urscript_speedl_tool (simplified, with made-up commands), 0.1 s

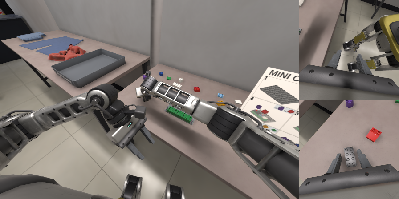R -29 430 456, -14 81 57, 97 0 23, 48. L -14 349 119, 53 76 -37, -57 0 -82, 48. Base. Camera 456, 0 72 70, 100 0 0

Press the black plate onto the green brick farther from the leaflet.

right: speedl(in_tool([-0.012, 0.002, 0.027, 0.00, 0.00, 0.00]), a=5)
right: rq_move(143)
left: speedl(in_tool([0.000, 0.000, 0.000, 0.00, 0.00, 0.00]), a=5)
left: rq_move(143)
set_base([0.000, 0.000, 0.00])
